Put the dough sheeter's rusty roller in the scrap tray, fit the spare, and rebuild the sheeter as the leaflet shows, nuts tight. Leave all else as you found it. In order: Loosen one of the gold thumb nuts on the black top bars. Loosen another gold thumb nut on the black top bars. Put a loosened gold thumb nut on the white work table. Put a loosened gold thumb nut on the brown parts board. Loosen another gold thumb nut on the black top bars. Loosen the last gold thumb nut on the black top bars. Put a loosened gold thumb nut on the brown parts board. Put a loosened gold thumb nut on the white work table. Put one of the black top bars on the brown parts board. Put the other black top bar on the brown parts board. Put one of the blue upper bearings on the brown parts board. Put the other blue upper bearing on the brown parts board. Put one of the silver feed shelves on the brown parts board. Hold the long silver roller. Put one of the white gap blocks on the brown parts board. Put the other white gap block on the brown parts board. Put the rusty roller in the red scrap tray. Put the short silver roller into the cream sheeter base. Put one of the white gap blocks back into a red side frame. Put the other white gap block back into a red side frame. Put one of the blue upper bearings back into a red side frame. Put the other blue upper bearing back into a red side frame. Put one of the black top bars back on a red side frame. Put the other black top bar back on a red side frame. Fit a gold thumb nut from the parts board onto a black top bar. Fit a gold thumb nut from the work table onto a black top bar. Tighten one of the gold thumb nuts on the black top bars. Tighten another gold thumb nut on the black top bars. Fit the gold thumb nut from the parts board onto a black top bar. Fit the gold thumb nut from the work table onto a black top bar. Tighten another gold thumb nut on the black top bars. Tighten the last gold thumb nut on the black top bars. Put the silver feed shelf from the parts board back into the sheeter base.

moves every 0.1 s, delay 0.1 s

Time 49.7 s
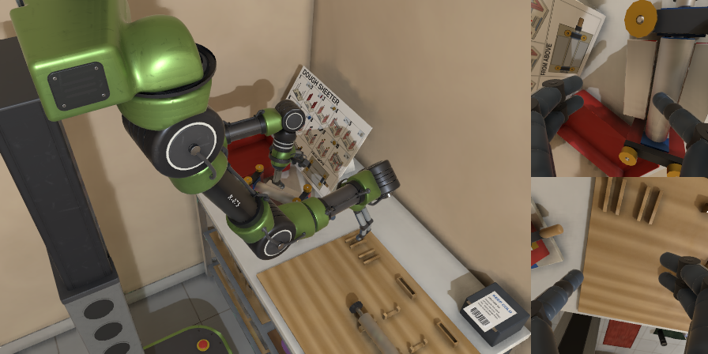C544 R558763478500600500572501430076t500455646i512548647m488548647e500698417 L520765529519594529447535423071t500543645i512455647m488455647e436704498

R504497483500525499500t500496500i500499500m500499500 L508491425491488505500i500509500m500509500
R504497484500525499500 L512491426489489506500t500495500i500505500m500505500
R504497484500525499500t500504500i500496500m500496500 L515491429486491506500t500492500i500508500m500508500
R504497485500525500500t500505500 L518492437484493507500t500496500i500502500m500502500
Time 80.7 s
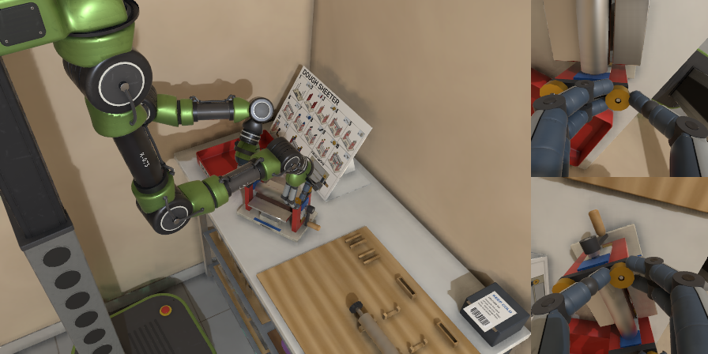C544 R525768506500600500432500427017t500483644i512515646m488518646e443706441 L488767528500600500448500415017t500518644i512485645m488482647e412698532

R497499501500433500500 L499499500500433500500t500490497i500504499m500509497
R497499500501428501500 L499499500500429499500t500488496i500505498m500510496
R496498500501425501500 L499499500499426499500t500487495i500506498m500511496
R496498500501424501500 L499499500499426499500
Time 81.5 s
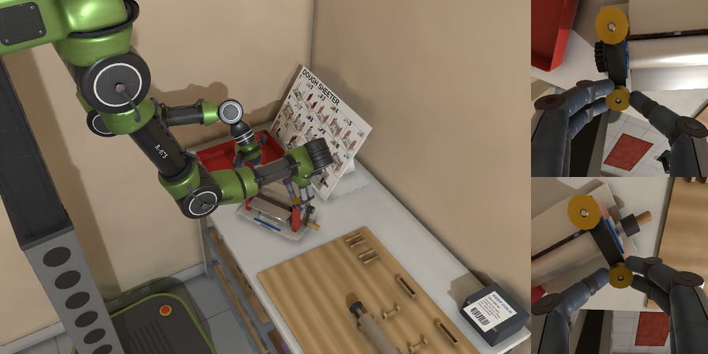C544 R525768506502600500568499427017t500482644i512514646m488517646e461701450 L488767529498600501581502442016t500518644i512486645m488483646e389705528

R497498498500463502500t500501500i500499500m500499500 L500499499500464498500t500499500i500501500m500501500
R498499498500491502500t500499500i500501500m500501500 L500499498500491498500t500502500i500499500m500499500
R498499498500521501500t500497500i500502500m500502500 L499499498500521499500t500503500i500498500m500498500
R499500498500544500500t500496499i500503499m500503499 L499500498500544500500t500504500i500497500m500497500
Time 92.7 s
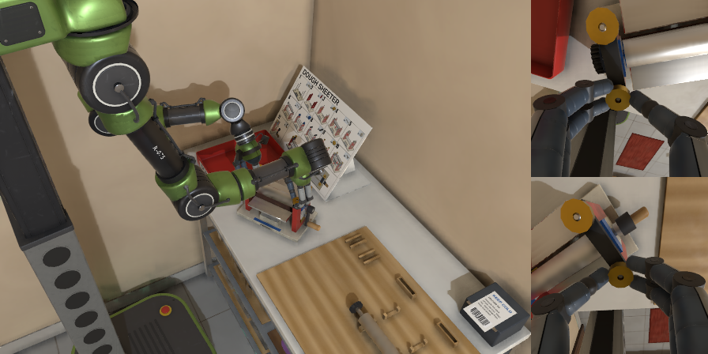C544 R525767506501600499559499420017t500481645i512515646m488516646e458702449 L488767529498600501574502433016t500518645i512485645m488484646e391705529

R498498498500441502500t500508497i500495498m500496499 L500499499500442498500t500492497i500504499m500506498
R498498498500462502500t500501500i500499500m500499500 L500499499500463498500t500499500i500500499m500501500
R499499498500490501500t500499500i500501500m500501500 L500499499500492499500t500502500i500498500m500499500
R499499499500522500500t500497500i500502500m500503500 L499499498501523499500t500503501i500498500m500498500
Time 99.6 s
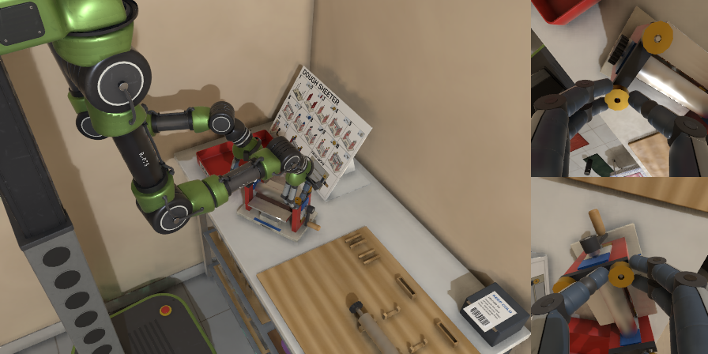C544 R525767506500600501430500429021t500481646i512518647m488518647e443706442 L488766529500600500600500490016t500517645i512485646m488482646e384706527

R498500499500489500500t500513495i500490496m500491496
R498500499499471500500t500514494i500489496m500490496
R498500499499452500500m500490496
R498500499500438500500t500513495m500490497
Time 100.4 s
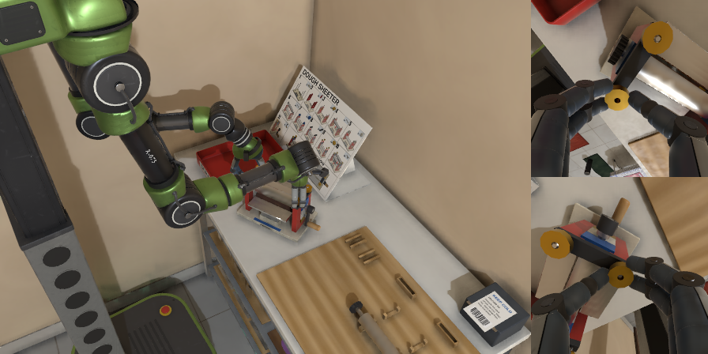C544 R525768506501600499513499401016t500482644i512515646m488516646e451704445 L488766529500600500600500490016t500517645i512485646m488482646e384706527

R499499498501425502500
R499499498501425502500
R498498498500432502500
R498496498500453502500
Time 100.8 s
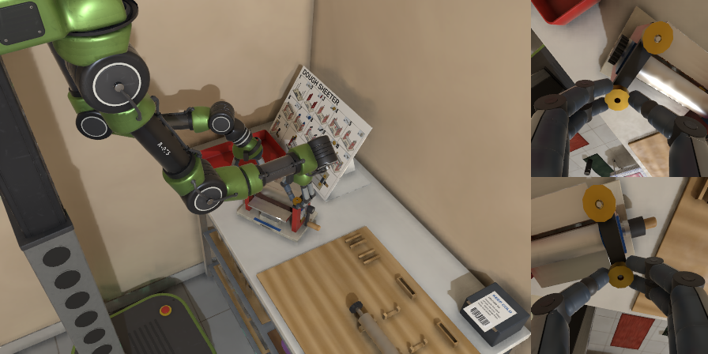C544 R525768506501600500582499443016t500482644i512515646m488516646e463700451 L488766529500600500600500490016t500517645i512485646m488482646e384706527

R499494498500474501500
hold
hold
hold
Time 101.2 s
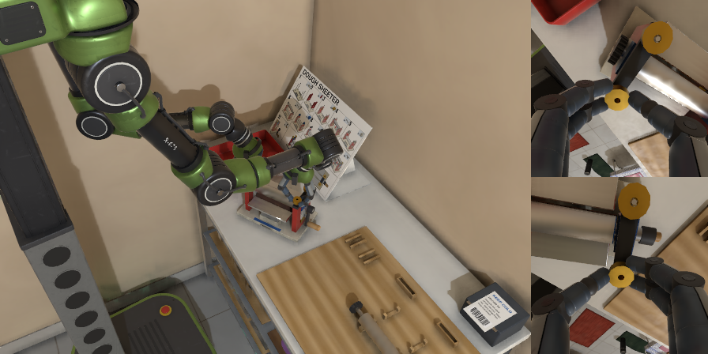C544 R524767506500600500596500471016t500483644i512515646m488516646e468697455 L488766529500600500600500490016t500517645i512485646m488482646e384706527

hold
R499497499500503500500 L500491498
R499496499500507500500 L499483498
R499495499500512500500 L497480495500502500500
R499494498500516500500 L493484492500504500500
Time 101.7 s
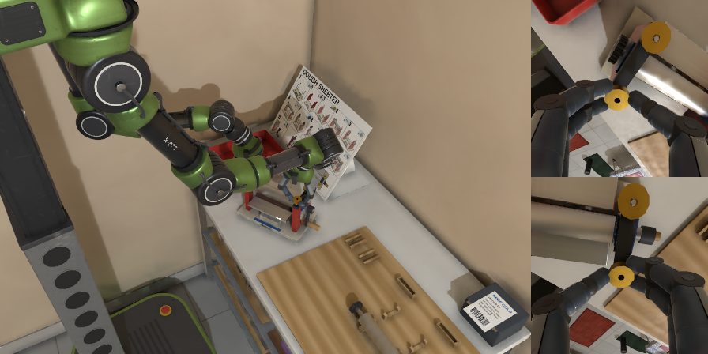C544 R524766506500600500595500469016t500483644i512515646m488516646e468697455 L488764529500600500600500490016t500517645i512485646m488482646e384706527

R499493499500519500500 L488494488501506500500
R500491498500520500500 L484503485500507500500
R503487495500521500500 L482513482500508500500
R506485490500522500500m500490496 L482520481500508500500
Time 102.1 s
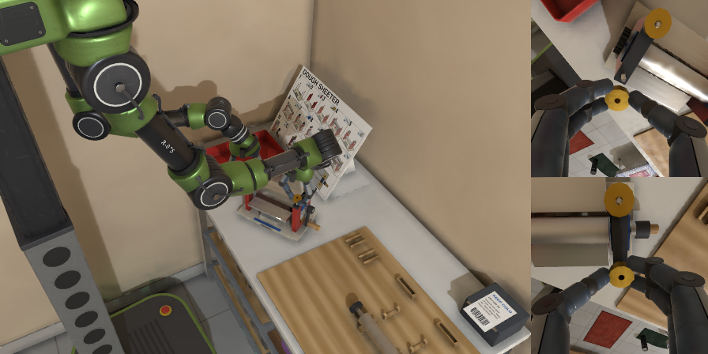C544 R525764505500600500587500451016t500483644i512515646m488516646e466699453 L485761526500600500599500485016t500517645i512485646m488482646e381706526

R513493481500523500500 L483526483500508500500
R519505473500524500500 L484530485500508499500
R525520466500525500500 L486532487499508499500
R528530462500525500500 L488534489499508499500
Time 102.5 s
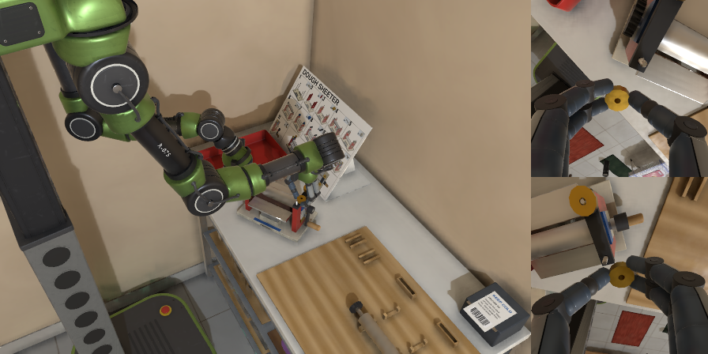C544 R528762501500600500573500431016t500483644i512516646m488516646e464700450 L480769520500600500597500476016t500517645i512485646m488482646e376706526

R531537459500525500500 L490535490499507499500
R532541457500525499500 L491536492500506499500
R531544457500525499500 L493537494500505500500
R529546459500525499500 L494537496
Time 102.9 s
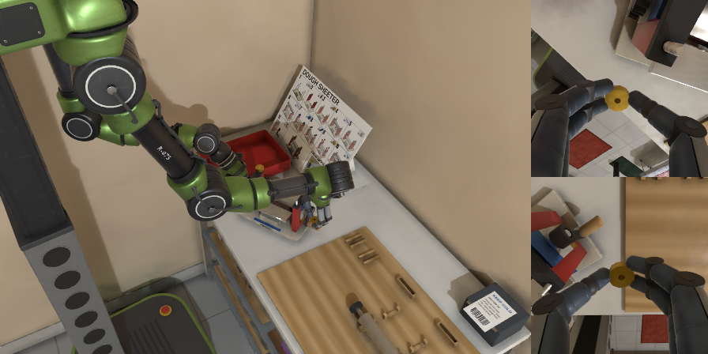C544 R538773488499600500551501414016t500483644i512516646m488516646e467699446 L477780517501600499595499468016t500517645i512485646m488482646e375706526

R527546463500525499500 L496536499
R523545469499524499500 L497534501500499500500
R516540477499522499500 L498529502500497500500
R509533486499519499500 L498523502500496501500
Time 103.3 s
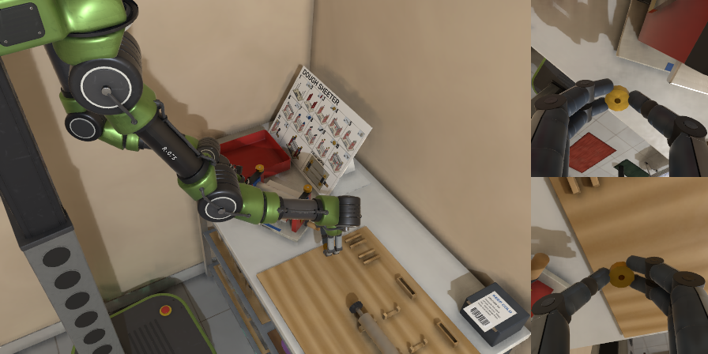C544 R548788476499600501525501403016t500483644i512516646m488516646e475696443 L476792516500600499594499466016t500517645i512485646m488482646e378706526

R504526493 L498519501500496501500
R501519497500507499500 L498516501
R499511499 L498511500
L499506500
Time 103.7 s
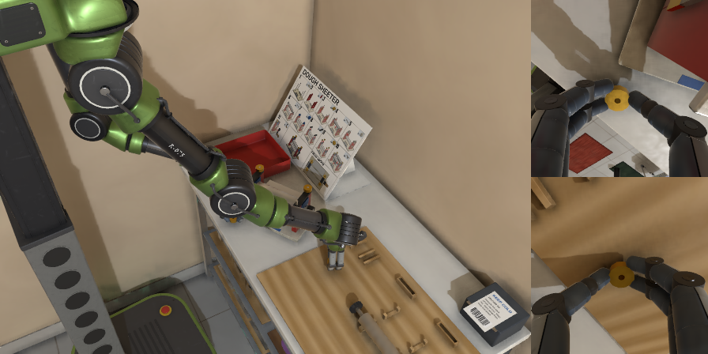C544 R550798472499600500509500400016t500483644i512516646m488516646e483692443 L475799517499600499595500470016t500517645i512485646m488482646e381706526

L499502500501500499500
hold
hold
hold
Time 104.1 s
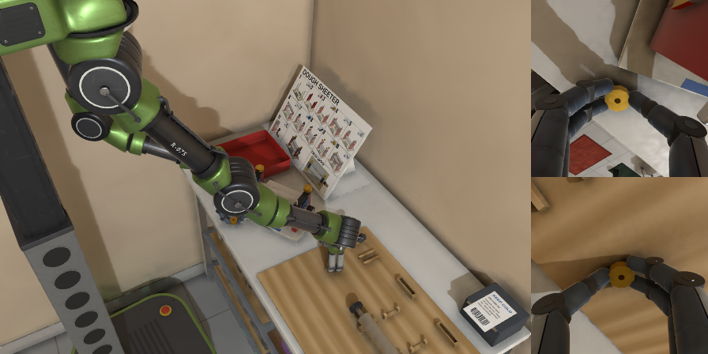C544 R550799472500600500507500400016t500483644i512516646m488516646e484691443 L475801516500600500595500470016t500517645i512485646m488482646e381706526

R498499500500499500500t500506498i500496499m500495498 L499499500500499500500t500494498i500504498m500506498
R498499500500498500500t500499500i500499500m500499500 Lt500499500i500501500m500501500
Rt500498500i500501500m500501500 Lt500502500i500499500m500499500
R499498500t500498500i500503500m500503500 L499498500t500503500i500497500m500497500
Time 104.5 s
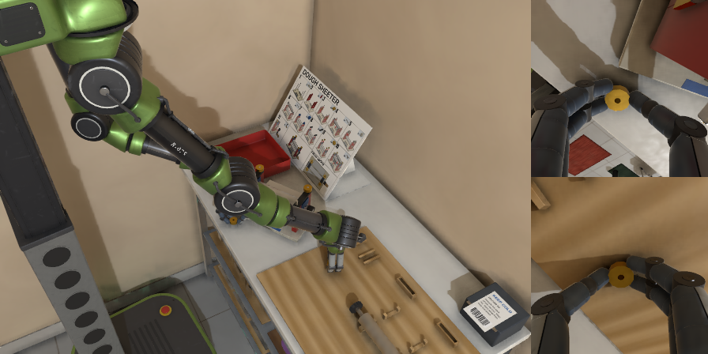C544 R550799472500600500509500400018t500481645i512516646m488516646e484691443 L475801517500600500596500471018t500518645i512484646m488481646e381706526

R499492500t500497500i500505500m500505500 L499492500t500503500i500496500m500496500
R499483502500501500500t500493500i500510500m500510500 L499485500500501500500t500508500i500490500m500492500
R496470508500504500500t500492500i500509500m500509500 L499480501499507499500m500494500
R492460517500508500500t500495500m500506500 L499479503499514498500
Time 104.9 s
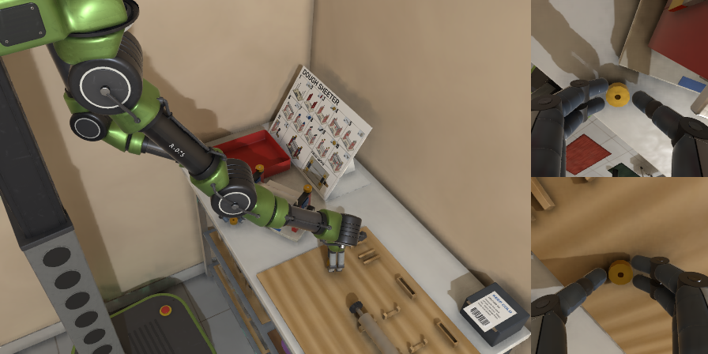C544 R550797472499600500509500400030t500476645i512522646m488523646e482692443 L476798516500600500595500470030t500524645i512478646m488476646e380706526

R487456530500510499500t500498501 L499476505499520497500
R484455541500511499500 L500472507499523497500
R481457550500511500500 L502467510499525498500
R481458554500510500500 L503463512499525499500
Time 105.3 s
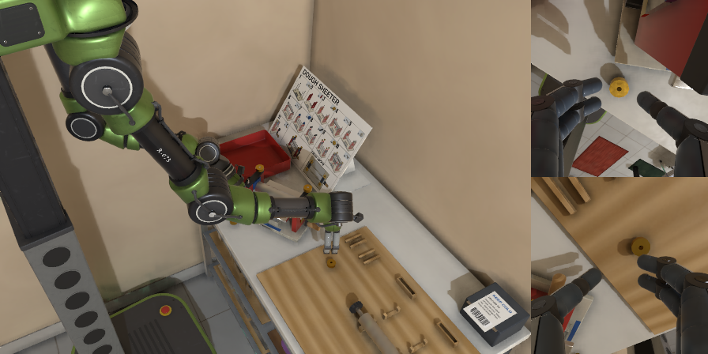C544 R547783482500600500498500400038t500472646i512527646m488527646e469699443 L476791518502600499587497451037t500528645i512474646m488473646e377706526

R481459555500510500500 L504461514499525500500
R481459554501510500500 L505460515499525500500
R480459554501510500500 L506461516500525500500
R480459554501510500500 L508462516500525500500
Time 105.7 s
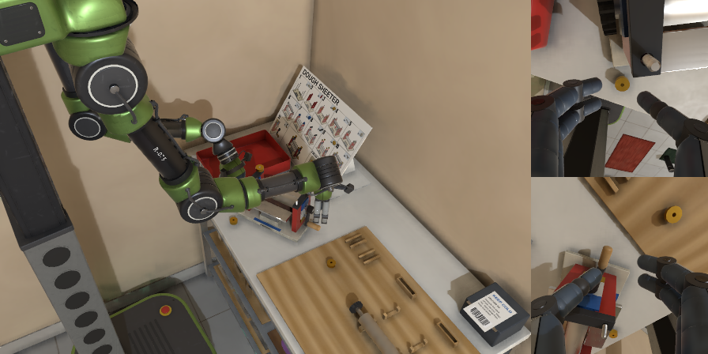C544 R541770499500600499487499401038t500472646i512527646m488527646e461701446 L477778522503600497570496429037t500528645i512473646m488473646e378706527

R480462552501511500500 L510465517501525501500
R482469548500511500500 L512467518501525501500
R487486537500511500500 L514470519501525501500
R491501524500509500500 L515473520501525501500
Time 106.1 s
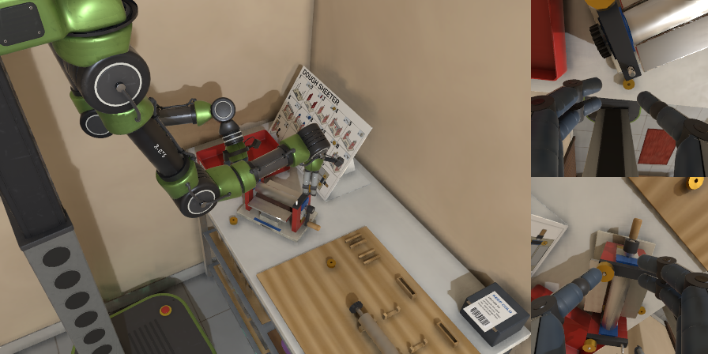C544 R535759516500600500475500403038t500472646i512527646m488527646e459701450 L481767528502600498547497412037t500528645i512473646m488473646e385706529

R495508512 L517477520501525501500
R497506505501503500500 L519480519502525501500
L520485518502525501500
L520488518501525501500
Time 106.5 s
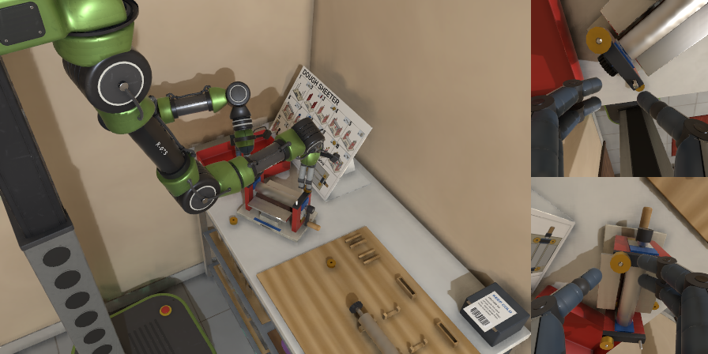C544 R534761520500600500469500405038t500472646i512527646m488527646e458701453 L486760535501600499521499402037t500528645i512473646m488473646e396703532

L520492518501525500500
L519495517501525500500
L517499514501525500500
L514501512500524500500
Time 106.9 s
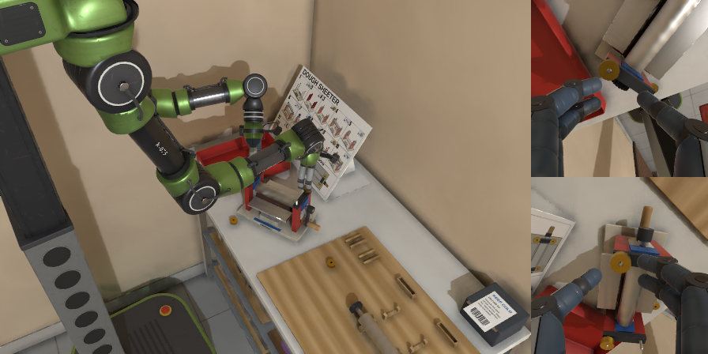C544 R534761520500600500469500405038t500472646i512527646m488527646e458701452 L493758540500600500493500400037t500528645i512473646m488473646e409699536

L509505508500521500500
R499499499 L505508504500516500500
L501507501500510500500
hold
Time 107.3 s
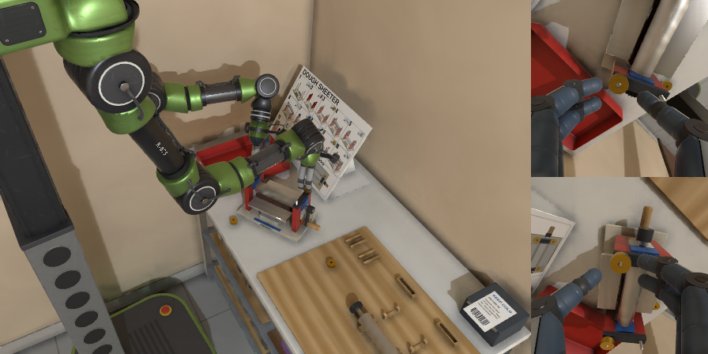C544 R534761520500600500469500405038t500472646i512527646m488527646e458701452 L496760543500600500471500404037t500528645i512473646m488473646e417694538

hold
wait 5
R500499500 L499500499
hold
hold
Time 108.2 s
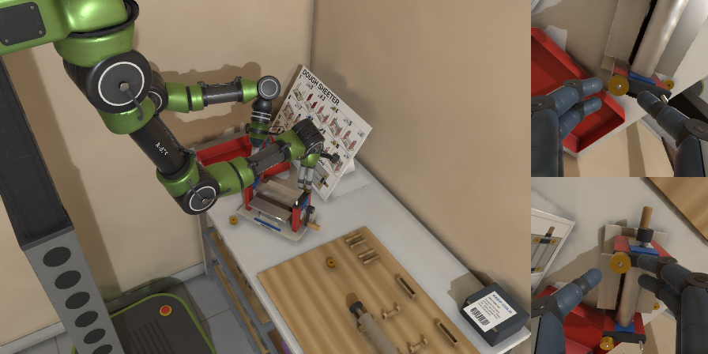C544 R534761520500600500469500405038t500472646i512527646m488527646e458701452 L496761543500600500469500405037t500528645i512473646m488473646e418694538

R499499500
L499499500
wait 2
R499501500 L499501500500503500500
R499502500500501500500 L499504500500506500500
R499504499500502500500 L499507499500510500500
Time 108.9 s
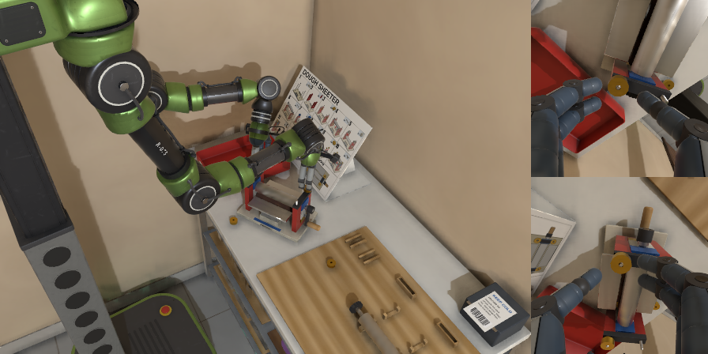C544 R534761520500600500469500405038t500472646i512527646m488527646e458701453 L496761543500600500468500405037t500528645i512473646m488473646e419693538

R499505499500503500500 L499510499500513500500
R499506499500504500500 L499513499500515500500
R499507499500504500500 L499514500500516500500
R499512500500506500500 L499513500500514500500
